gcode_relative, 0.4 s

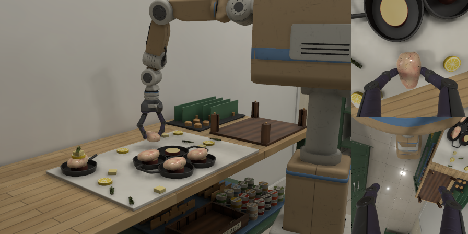R 283 29 536, 0 0 -100, 0 100 0, 126, tips 0 -74 146, 0 74 147. L 76 661 68, 0 0 -100, -81 58 0, 45, tips 0 30 146, 0 -31 147. Base. Camera -1359 -126 544, 88 42 -24, 43 -90 0

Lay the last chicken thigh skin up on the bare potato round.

T1 G91 G1 X0.0 Y0.0 Z-0.1
T2 G91 G1 X-31.0 Y-66.5 Z7.7 A0.0 B-0.3 C-40.0 S30.1
